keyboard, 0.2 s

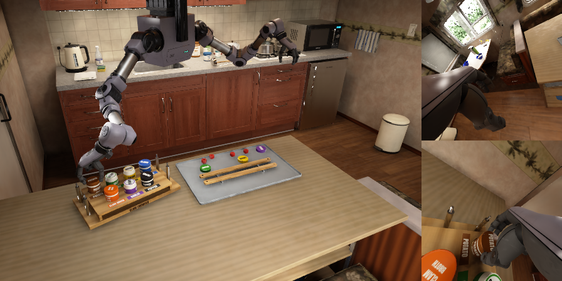R -470 727 1001, 0 100 0, -99 0 -16, 45, tips 14 17 124, 23 76 125, 5 78 125, -12 42 56, -28 39 51. L 466 459 1849, 0 100 0, -82 0 58, 66, tips 15 -6 125, 24 -88 125, 5 -87 126, -11 -40 66, -27 -38 59. Base. Camera 1673, 0 48 88, 100 -1 0

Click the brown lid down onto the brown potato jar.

R> f5 x15 ring 0 1 -1 little 0 1 -1
